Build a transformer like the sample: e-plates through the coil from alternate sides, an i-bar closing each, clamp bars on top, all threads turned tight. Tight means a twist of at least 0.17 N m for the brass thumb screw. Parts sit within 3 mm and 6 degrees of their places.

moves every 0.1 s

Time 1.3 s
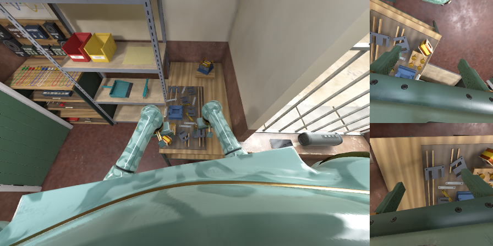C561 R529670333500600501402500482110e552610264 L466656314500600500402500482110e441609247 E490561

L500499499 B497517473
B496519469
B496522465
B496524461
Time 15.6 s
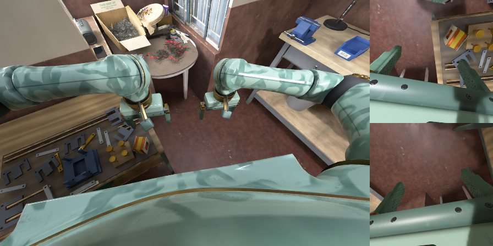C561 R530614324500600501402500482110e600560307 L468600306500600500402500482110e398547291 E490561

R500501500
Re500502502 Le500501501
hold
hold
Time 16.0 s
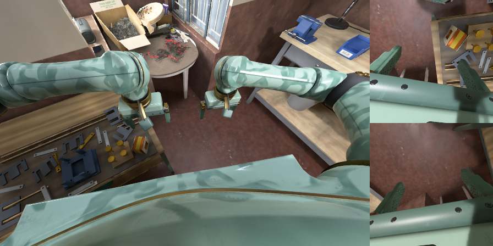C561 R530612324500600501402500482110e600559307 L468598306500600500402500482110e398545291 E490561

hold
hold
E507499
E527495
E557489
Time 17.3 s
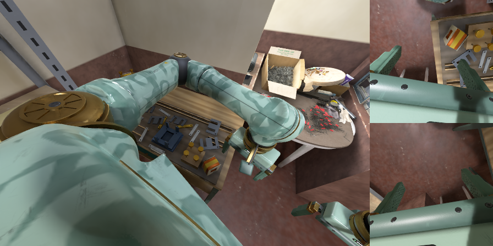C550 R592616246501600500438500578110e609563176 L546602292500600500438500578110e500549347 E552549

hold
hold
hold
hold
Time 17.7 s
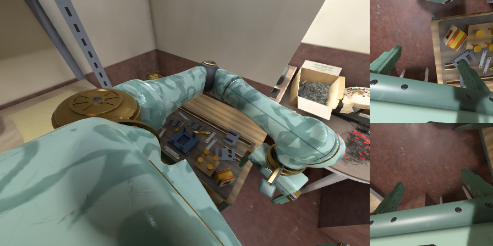C548 R592616233501600500449500586110e601563161 L553602285500600500449500586110e515549346 E560548

hold
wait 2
L496506504500502500500
L492515509500504500500
L485527517500508500500
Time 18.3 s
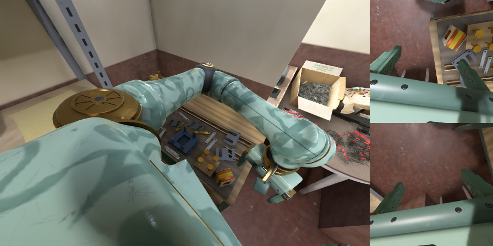C548 R592616233501600500449500586110e601563161 L552605287500600500452500587110e513552347 E560548

L480536523500511500460
L478540526500512500460
L479540525500512500466e460529509
L484530519501510500500e469522505
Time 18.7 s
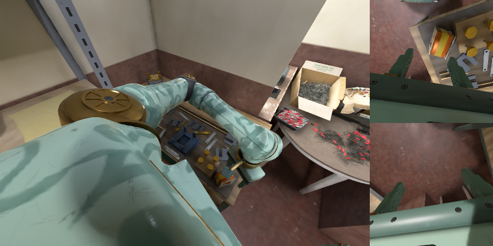C548 R593616233501600500449500586110e601563161 L543622297500600500468500595067e496564352 E560548

L489519512501506500500
L495508505
hold
L500500500
hold
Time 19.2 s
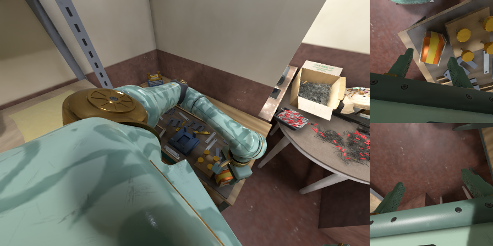C548 R593616233501600500449500586110e601563161 L540628301500600500473499596067e491568353 E560548

hold
L500502500
L500506501
L500511501500499501500
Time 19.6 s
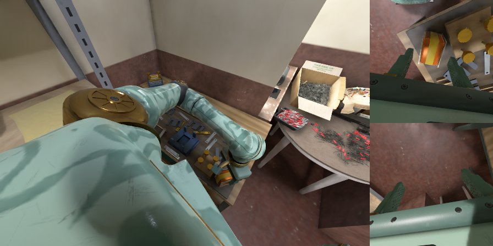C548 R593616233501600500449500586110e601563161 L540630301499600501473499596067e491568352 E560548

L500515500
L500516500
L499516500
L500512500
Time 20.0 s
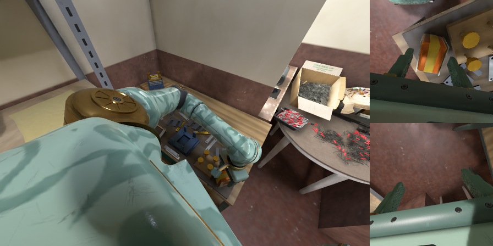C548 R592616233501600500449500586110e601563161 L540637301498600500472499596067e490572351 E560548

L500507499
L500503499
L499501500500500500460
L499500500500500500460
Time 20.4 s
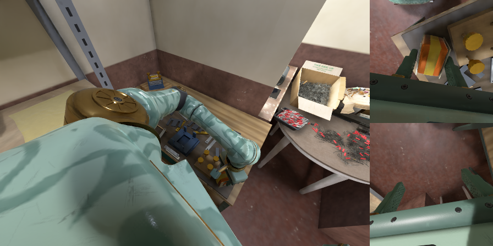C548 R592616233501600500449500586110e601563161 L540638301498600501472499596046e490573350 E560548

L499500500500500499460
L500500499500500499490
L500499499500500500490
L500492500500500500490
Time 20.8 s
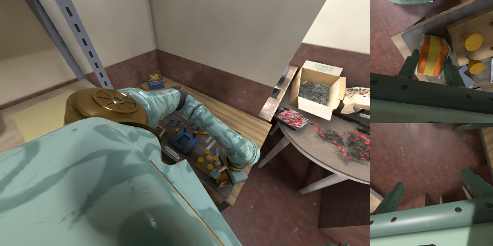C548 R592616233501600500449500586110e601563161 L540638301498600500472499596046e490573350 E560548

L500482500
L500468500
L500456500
L497450504500498500500
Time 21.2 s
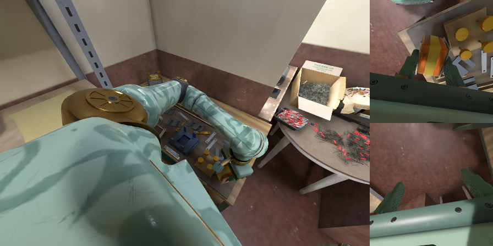C548 R592616233501600500449500586110e601563161 L540626301499600501472499596046e492566353 E560548

L493451510500496500500
L484463520500493500500
L475476529500490500500
L467487539500487500500
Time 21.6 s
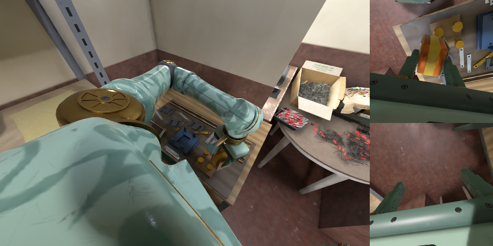C548 R592616233501600500449500586110e601563161 L532610312499600500460500592046e482554359 E560548

L461495547500484500500
L457503551500483500500
L456509551501483500500
L456518550501483500500
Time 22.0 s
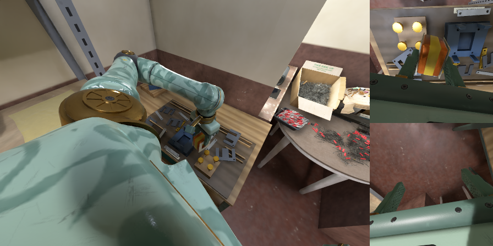C548 R593616233501600500449500586110e601563161 L516612331500600500441500580046e451547360 E560548

L458526549500484500500
L463530542500486501500
L470529534501489501500
L480521522501493500500
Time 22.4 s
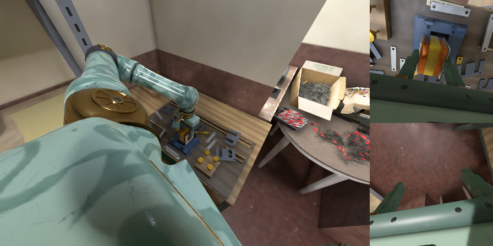C548 R593616233501600500449500586110e601563161 L498626351500600500424500565046e434541354 E560548

L488512512501495500500
L495504505
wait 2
L500498499
L500499499
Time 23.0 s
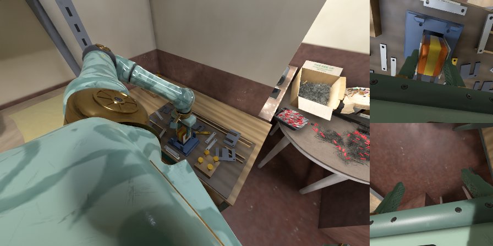C548 R593616233501600500449500586110e601563161 L496629353500600500422500562046e433540354 E560548

L500501499
L500502498499500501500
L499503498
L499503498
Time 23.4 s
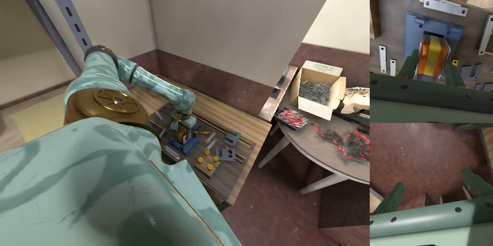C548 R593616233501600500449500586110e601563161 L496630353499600499422500562046e434541354 E560548

L500503498
L500503499
L500504499
L500504499
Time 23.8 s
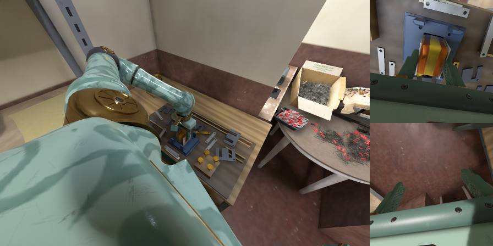C548 R593616233501600500449500586110e601563161 L496633352499600499422500562046e435542355 E560548

L500503500
L500503500
L499503499
L499503499
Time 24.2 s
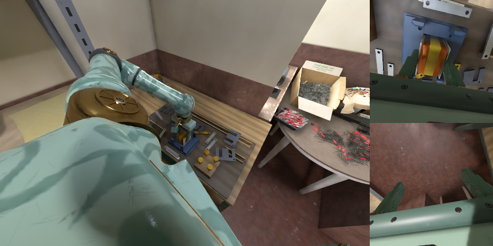C548 R592616233501600500449500586110e601563161 L496636352499600499422500562046e435543355 E560548

L500503499
L500503500
L500498500
hold
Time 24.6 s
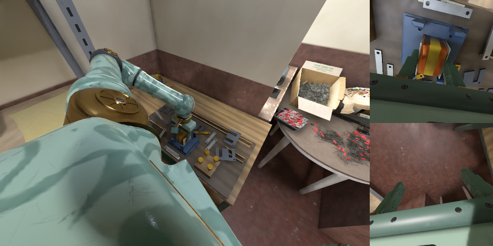C548 R593617233501600500449500586110e601563161 L496636352499600499422499562046e436543355 E560548

hold
hold
hold
hold
hold
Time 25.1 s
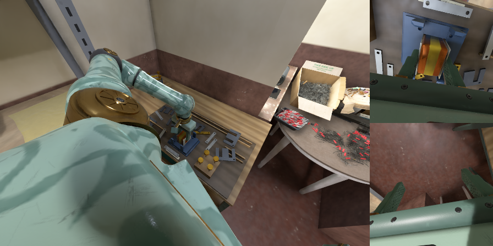C548 R593616233501600500449500586110e601563161 L496636352499600499422499562046e436543355 E560548

hold
hold
L500500499500500500520
hold
hold
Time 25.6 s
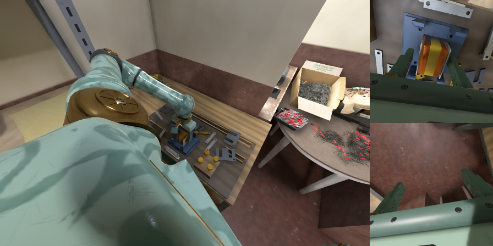C548 R593616233501600500449500586110e601563161 L496636352499600499422499562066e436544355 E560548

hold
L499496500
L499489500
L500480501500501500500
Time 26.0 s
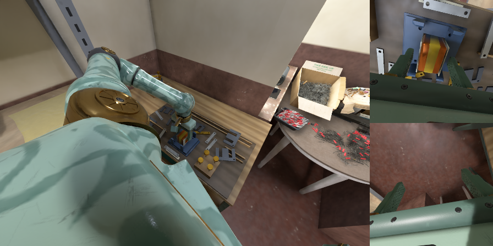C548 R593616233501600500449500586110e601563161 L496633352499600499422500562066e435543355 E560548

L500471502500504500500
L498470504500509500471
L497476507500515501500
L496484510500521501500
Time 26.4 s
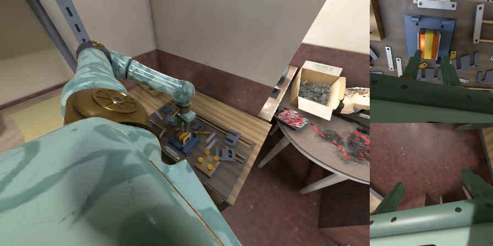C548 R593616233501600500449500586110e601563161 L495621355499600500434499575037e431538353 E560548

L495493513501527501500
L494499517502533500500
L492500520502540500500
L491500521502546500500
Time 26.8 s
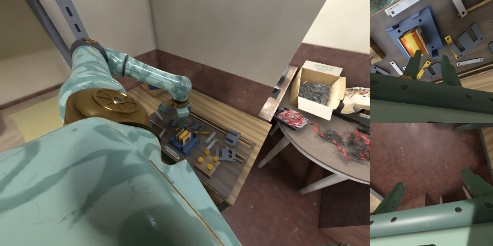C548 R593616233501600500449500586110e601563161 L493620363499600503484497599037e428536352 E560548

L491500522502549500500
L491500524502550500500
L491500524502551499500
L491499523502551498500e494499496
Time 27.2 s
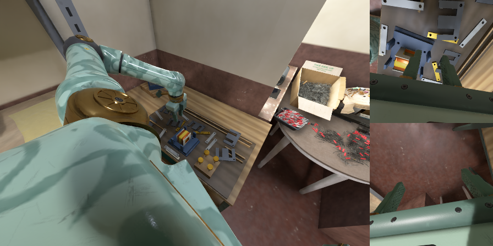C548 R592616233501600500449500586110e601563161 L489621373504600504557495582037e426534350 E560548

L491499523502551498500e494501496
L492502522501550498500
L491507521501549498500
L492515519500544498500
